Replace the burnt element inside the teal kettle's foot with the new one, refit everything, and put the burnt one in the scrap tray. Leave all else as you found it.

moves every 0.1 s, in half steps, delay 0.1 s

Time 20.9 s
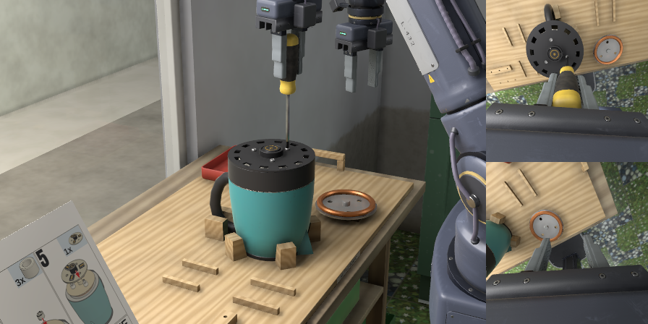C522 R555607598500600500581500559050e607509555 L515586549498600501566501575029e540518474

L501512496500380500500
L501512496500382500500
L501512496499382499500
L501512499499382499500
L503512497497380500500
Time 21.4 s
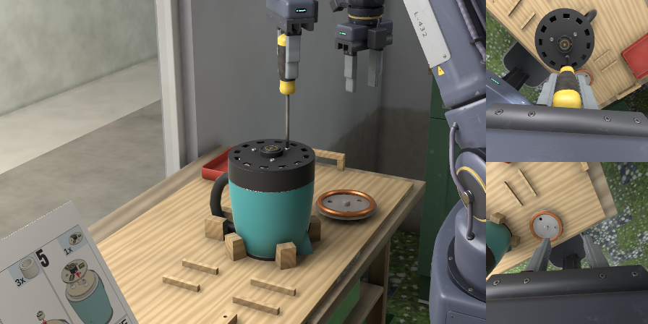C522 R555607598500600500581500559050e607509555 L515586548499600499463500593029e547517477

L503512497497380500500
L503512497500382500500
L501512496499380499500
L503512497499388499500
L503512497497430500500
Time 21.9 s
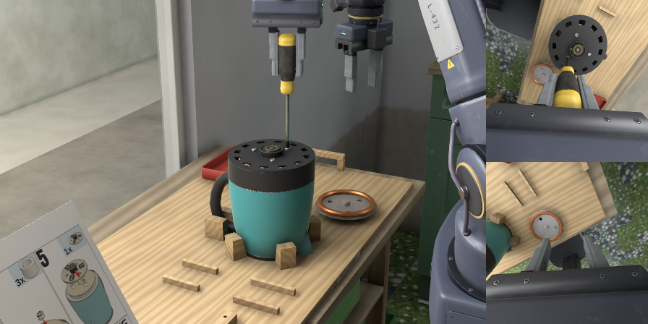C522 R555607598500600500581500559050e607509555 L515585549501600499400501509029e553516482

hold
hold
hold
L503492497
L503476497499508499500
L504476498500548500500
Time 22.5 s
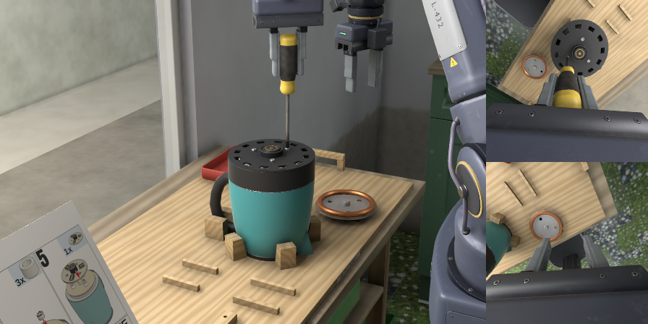C522 R555607598500600500581500559050e607509555 L515585549501600498401501489029e555516483

L503490497500592500500
L503500497500612500500
L503500497501618499500
L501500496501616499500
L501500496500616500500
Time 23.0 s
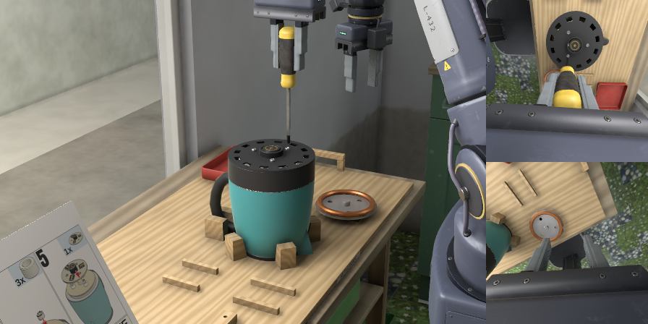C522 R555607598500600500581500559050e608509555 L515583549500600498429501571029e550516479

L501500496500618500500
L503500497500618500500
L500500497500618500500
L500500497500618500500
L501500496500618500500e470506483
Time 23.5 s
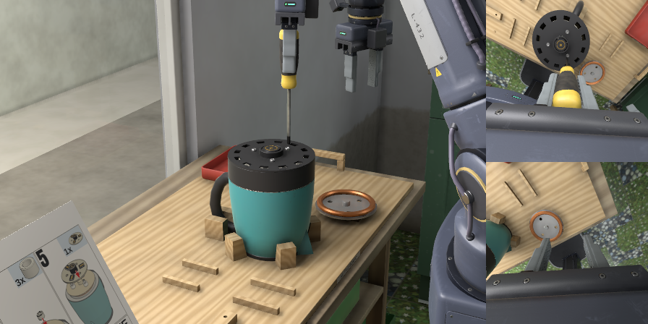C522 R555607598500600500581500559050e608509555 L515583549498600499519501598029e545517476

L501500496500616500500
L500500497500616500500
L500500497500616500500
L500500497500616500500
L500500497500616500500
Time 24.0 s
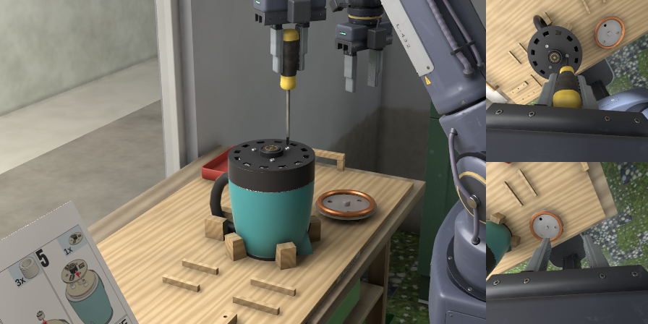C522 R555607598500600500581500559050e607509555 L515583548498600501596501527029e538519472

L501500499500618500500
L501500499500616500500
L500500500500616500500
L500500500500618500500
L501500499500618500500
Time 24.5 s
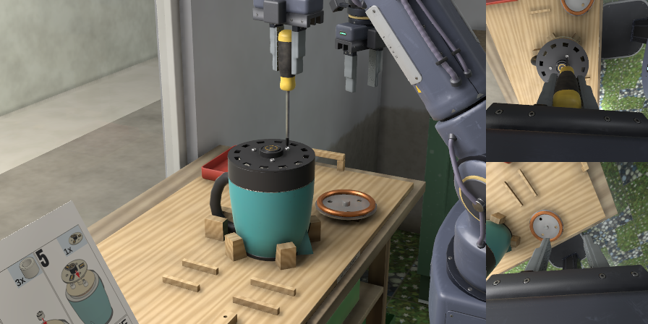C522 R555607598500600500581500559050e607509555 L515584548501600502560501420029e530523471

L503500497501610499500
L501510499501570499500
L501516499500516500500
L503512497499456501500
L501508496499408501500
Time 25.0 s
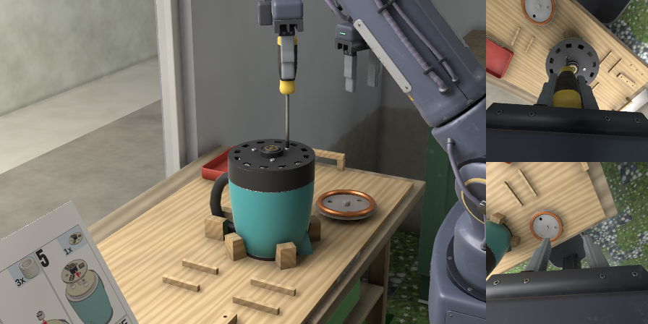C522 R554607598500600500581500559050e607509555 L515585549502600501503501400029e527525471

L501508496499384501500
L501508496500380500500
L501508496500380500500
L501508496499380499500
L501508496497380500500
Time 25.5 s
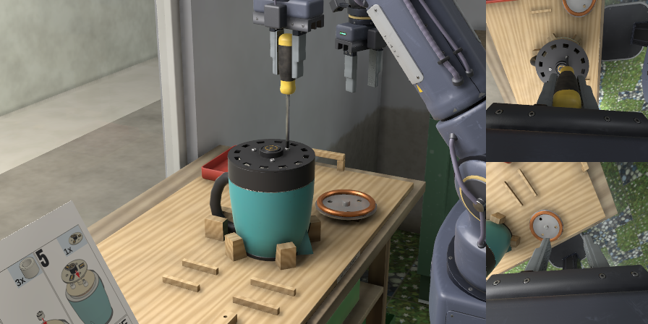C522 R555607598500600500581500559050e607509555 L515585548500600503584501446029e533521471

L503508497497380500500e519494509
L504508496499378499500
L503508494499380499500
L504508496499382499500
L504508496499382499500
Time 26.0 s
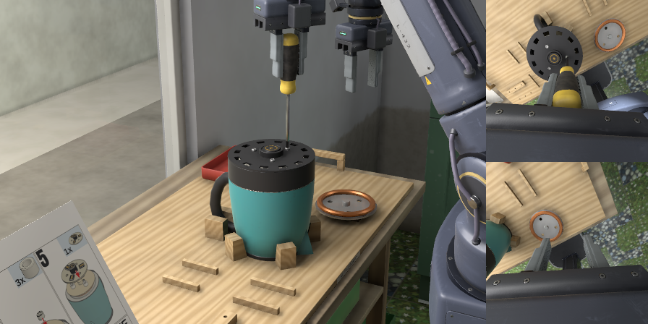C522 R555607598500600500581500559050e607509555 L515585548498600502586501551029e539518473

L504508498499380499500
L504508498499380499500
L504508498500382497500
L503508497500380497500
L504508498500380497500
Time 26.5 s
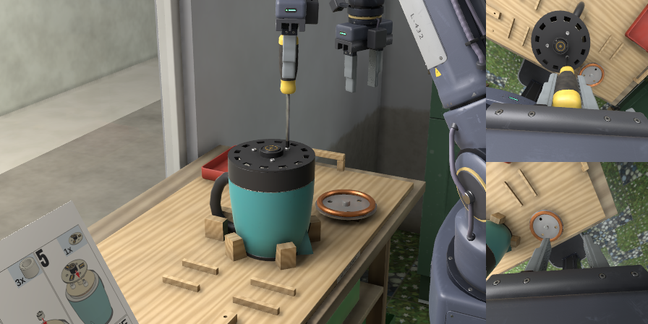C522 R555607598500600500581500559050e607509555 L515585549497600499495501600029e546517477

L504508498500378497500
L504508498501380499500
L503508500501380499500
L503508500501382499500
L501508499499388499500
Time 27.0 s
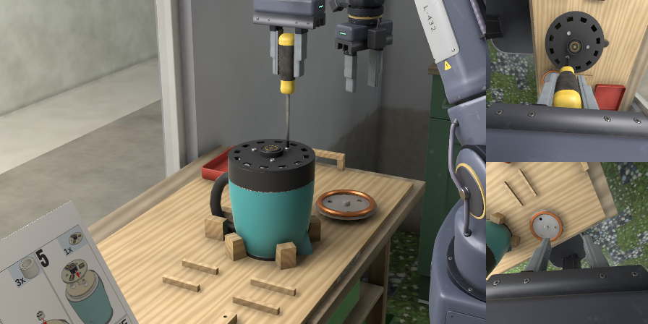C522 R555607598500600500581500559050e607509555 L515585549499600498409500541029e552516481

L501508499500428500500
L503508497500472500500
hold
hold
L501490499
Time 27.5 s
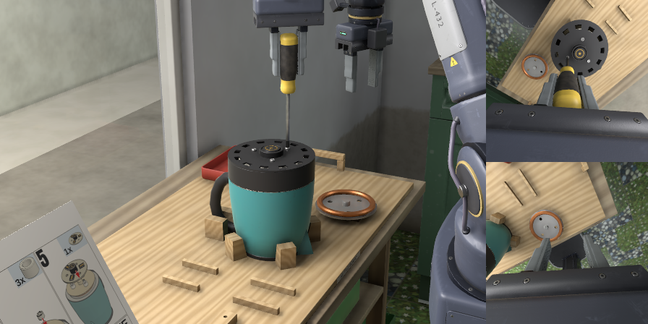C522 R555607598500600500581500559050e607509555 L515585549500600498401500489029e555516483

L501476499501506499500
L503476497501548499500
L504490496500592500500
L501500496500610500500
L501500496500616500500
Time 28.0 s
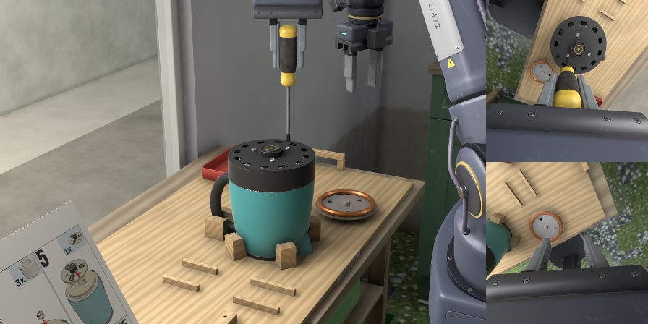C522 R555607598500600500581500559050e607509555 L515582549500600498406501535029e552516481

L501500496500616500500
L503500497500618500500
L503500497500618500500
L501500496500618500500
L500500494500618500500
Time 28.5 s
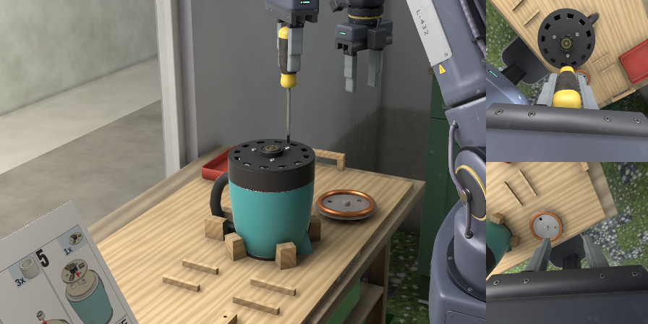C522 R555607598500600500581500559050e607509555 L516583549498600498476501597029e548516478

L500498497500618500500
L500498497500616500500
L501500496500618500500
L501500496500618500500
L500500497500616500500
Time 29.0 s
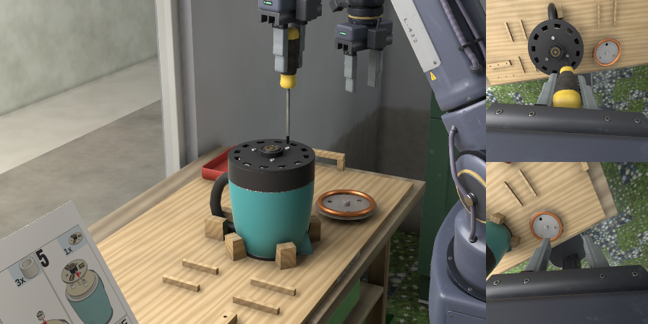C522 R555607598500600500581500559050e607509555 L515583548498600501576501565029e542517473

L499500499500616500500
L501500499500618500500
L501500499500620500500
L500500497500616500500
L500500500500618500500
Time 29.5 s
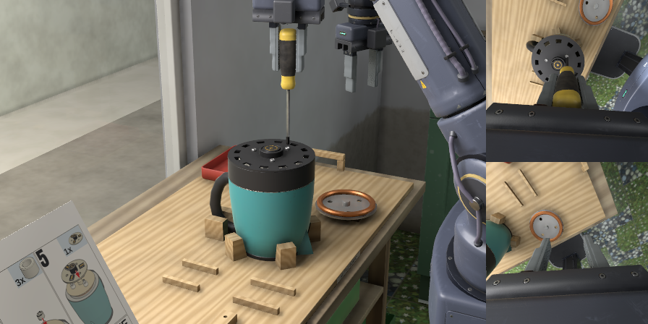C522 R555607598500600500581500559050e607509555 L515583548500600502593501463029e535520471

L501500499500618500500
L501500499500618500500e467522500
L501502499500608500500
L501510499500570500500
L501516499501516501500
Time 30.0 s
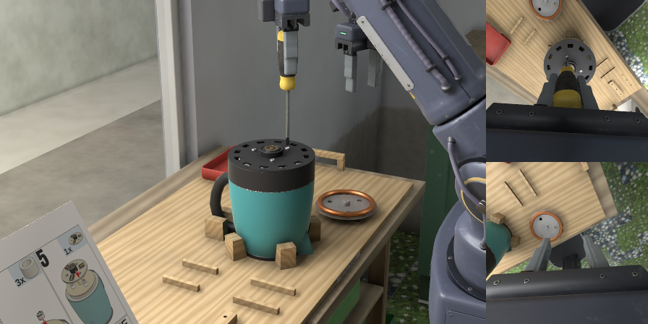C522 R555607598500600500581500559050e607509555 L515584549502600501511500401029e527525471

L503512497501456501500
L501508496500408500500
L500508497500386500500
L500508497499382499500
L501508496497380500500
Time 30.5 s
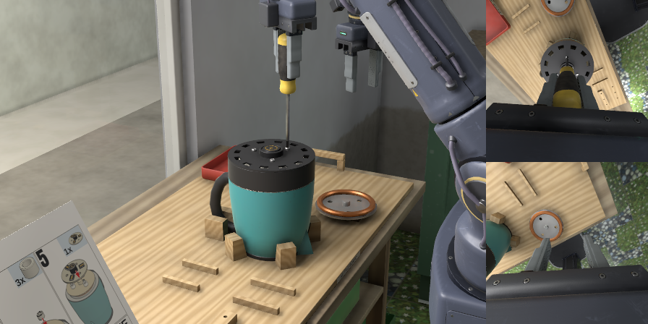C522 R555607598500600500581500559050e607509555 L515585548501600502554501416029e530523470

L503508497499382501500
L503506497499380501500
L501506496499378499500
L501506496499378499500
L504506496499378499500
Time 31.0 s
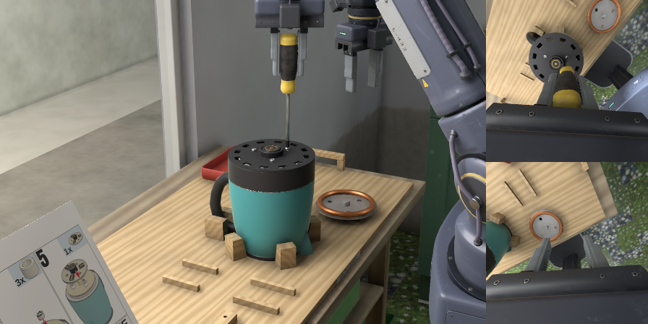C522 R555607598500600500581500559050e607509555 L515585548499600502600501508029e537519472

L504506496499380499500
L504506496499380499500
L504506498499380499500
L504506498499378499500
L504506498499380499500
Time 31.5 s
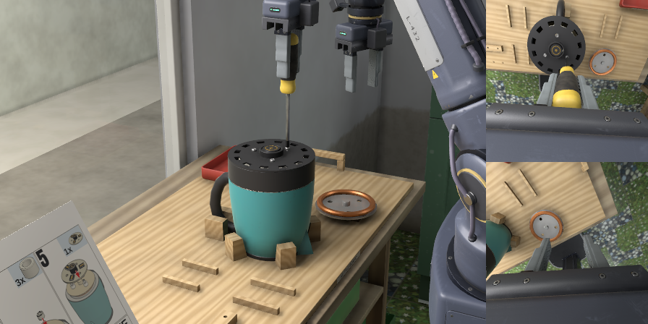C522 R555607598500600500581500559050e607509555 L515585549498600501538500592029e544517475

L503506497500382497500
L503506497500380497500
L504506498501380499500
L504506498500382500500
L503506500499380499500
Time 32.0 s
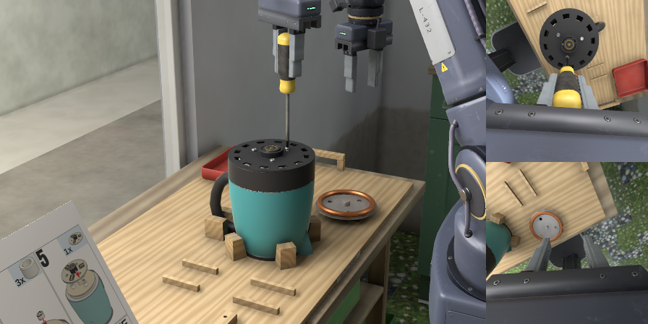C522 R555607598500600500581500559050e607509555 L515585549499600499435500576029e550516480

L501506499500378497500
L503506497500386500500
L503506497500428500500
hold
hold
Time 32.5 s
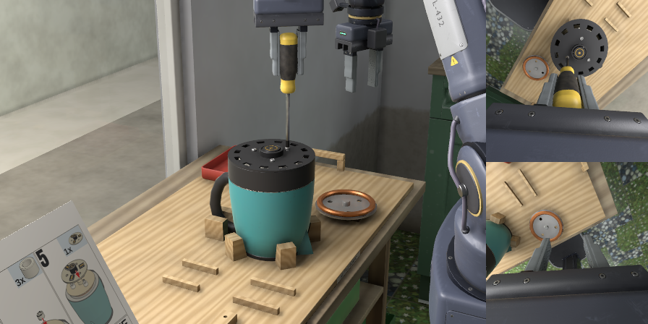C522 R555607598500600500581500559050e607509555 L515585549501600498400500490029e556516484

hold
L503490497
L503476497500506500500
L503478497500546500500
L503492497500590500500
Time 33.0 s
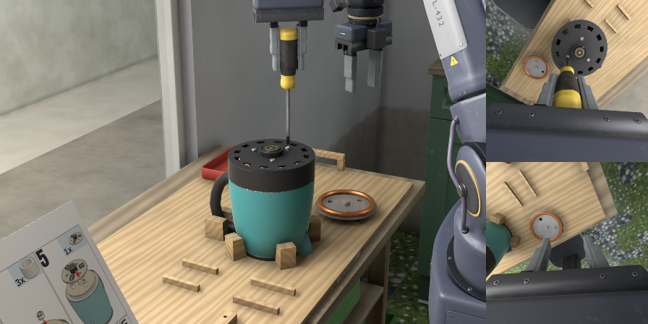C522 R554607599500600500581500559050e607509555 L515583549501600498400500496029e556516483

L503498497500612500500
L501500496500616500500
L503500497500618500500
L503500497501616499500
L501500496500616500500
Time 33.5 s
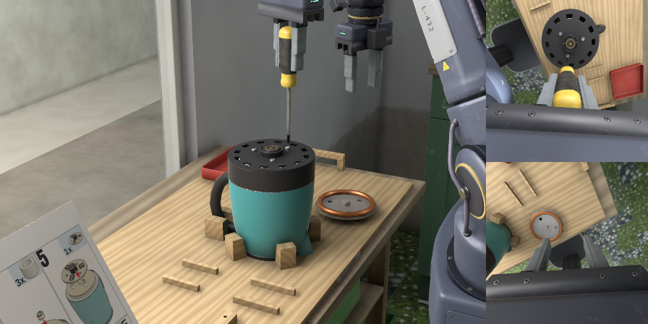C522 R555607598500600500581500559050e607509555 L515583549498600498447501585029e551516480

L501500496500616500500
L500498497500616500500
L500498497500616500500
L501500496500616500500
L501500496500616500500
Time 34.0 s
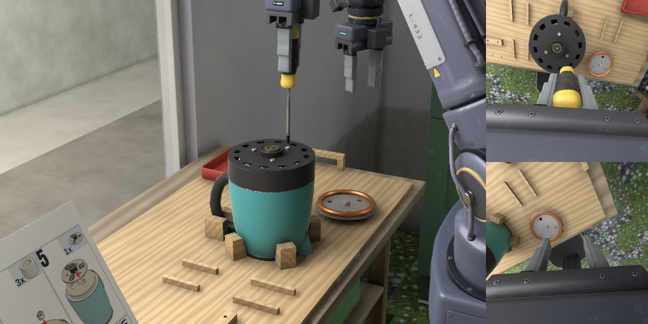C522 R555607598500600500581500559050e607509555 L515583548498600501550501587029e545516475

L500500497500620500500
L500500497500616500500
L500500497500618500500
L500500497500618500500
L501500499500616500500e467518494
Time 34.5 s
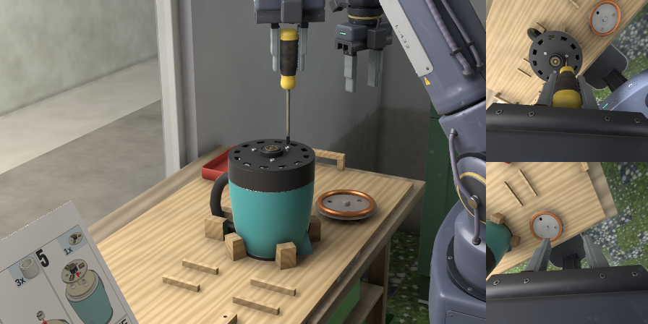C522 R555607598500600500581500559050e607509555 L515583548500600502599500483029e536519471

L501500499500616500500
L500500500500616500500
L501500499500618500500
L501500499501618501500
L501502499501610501500
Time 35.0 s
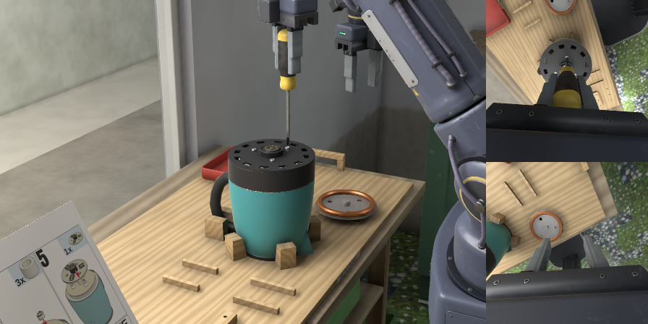C522 R555607598500600500581500559050e607509555 L515584549502600501531501405029e529524471

L501510499500568500500
L501516499500516500500
L500512497500456500500
L501508496500408500500
L501508496499384501500
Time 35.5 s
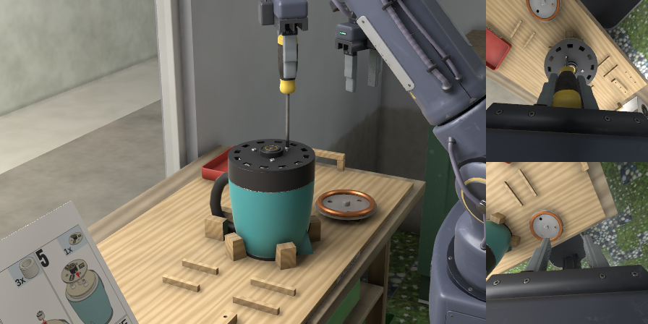C522 R555607598500600500581500559050e607509555 L515585548502600501525501403029e528524471

L503508497499382501500
L501508496499382501500
L501508496499380499500
L501508496499378499500
L503508497499380499500
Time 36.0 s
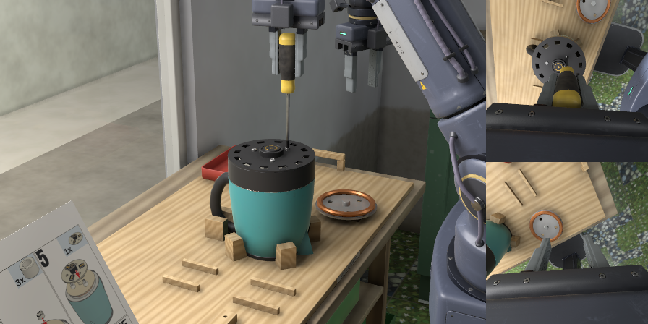C522 R555607598500600500581500559050e607509555 L515585548500600503597501476029e535520471

L504508496497378500500
L504508496499380499500
L504508496499380499500
L504508496499380499500
L504508498499380499500
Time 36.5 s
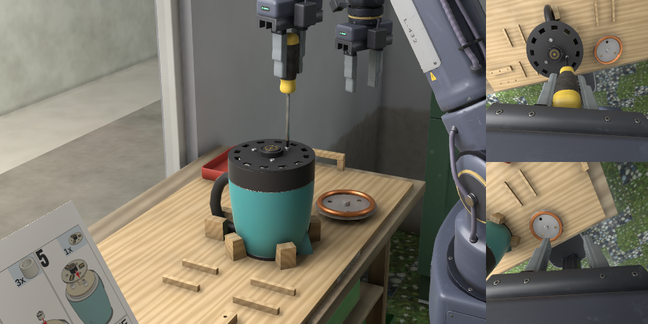C522 R555607598500600500581500559050e607509555 L515585548498600501565501576029e542517474

L504508498499382499500
L503508497500378497500
L503508497500380497500
L504508498500378497500
L504508498499380499500
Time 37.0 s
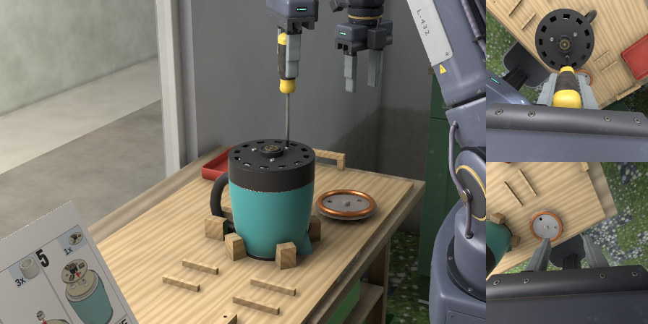C522 R555607598500600500581500559050e607509555 L515585549498600499462500593029e548516478

L504508498501382499500
L503508497501382499500
L501508499500382497500
L503508500499386499500
L503508500499426499500
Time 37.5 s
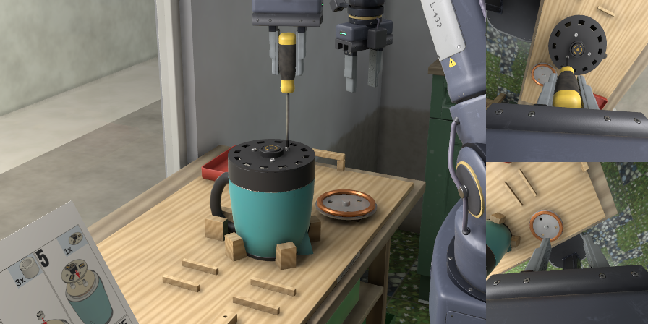C522 R555607598500600500581500559050e607509555 L515585549501600498401501510029e554516483

L503508497500474500500
hold
L503508497
L503504497
L503490497
L503476497501506499500
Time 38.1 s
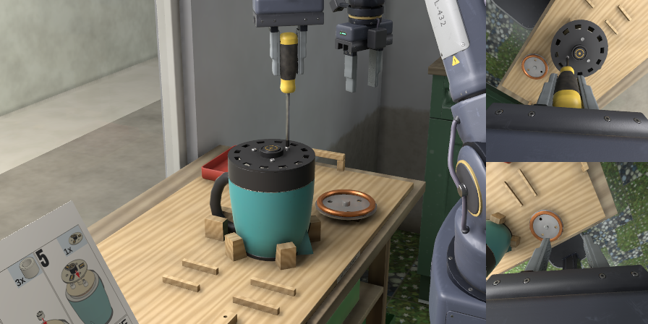C522 R555607598500600500581500559050e607509555 L515585549500600498401500490029e556516484

L503478497501546499500
L503492497500592500500
L501500496500614500500
L501500496500614500500
L503498497500616500500
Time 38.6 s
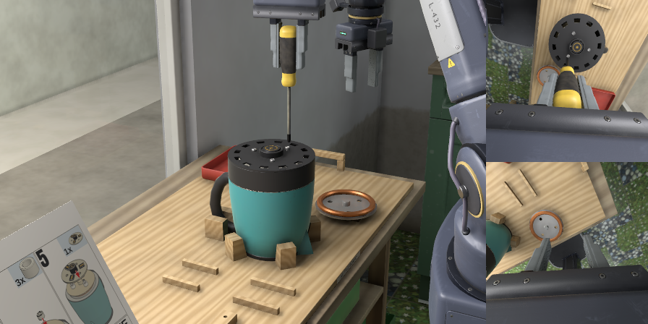C522 R555607598500600500581500559050e607509555 L515582549500600497410501545029e553516482

L503498497500618500500
L500500497500616500500
L501500496500618500500
L501500496500616500500
L501500496500618500500
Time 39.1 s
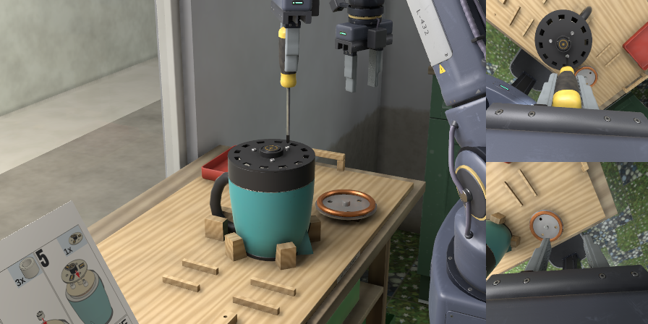C522 R555607598500600500581500559050e607509555 L515583549497600499497501600029e548516477

L500500497500614500500
L500500497500616500500
L500500497500618500500
L500500497500618500500
L501500499500618500500
